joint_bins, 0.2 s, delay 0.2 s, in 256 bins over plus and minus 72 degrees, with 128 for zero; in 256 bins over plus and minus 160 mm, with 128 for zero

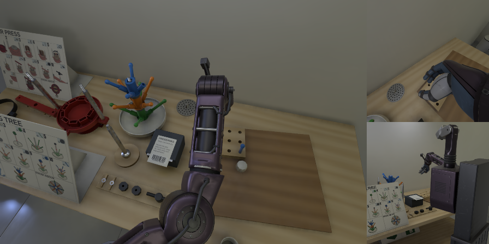R joints 81 59 -58 57 62 -75 85, 614 -486 253, 46 42 -78, 24 -91 -34, 26, tips 12 20 105, 20 58 105, 5 59 105, -8 34 55, -18 33 50. Torso joints 653. Base. Camera 188 -435 747, 56 6 -83, 4 -100 -5

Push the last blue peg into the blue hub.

123 132 127 131 125 131 129 81 128 128 128 128 128 128 128 128 128 128 128 128 128 128 128 128 128 128 128
